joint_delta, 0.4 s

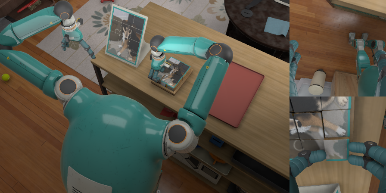R joints 134 38 -103 100 -72 67 94, 452 14 55, 1 -1 -100, -98 18 -1, 33, tips 0 -27 130, 12 24 131, -12 24 131. L joints 122 117 -64 131 -55 104 -42, 306 346 244, 0 0 -100, 0 -100 0, 126, tips 0 75 145, 12 -74 147, -12 -74 147. Torso joints 388. Base. Camera -295 -320 1191, 45 26 -85, 43 -90 -5

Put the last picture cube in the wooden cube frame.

R495495497500494494505485t500504498i500497499m500497499 B500500500
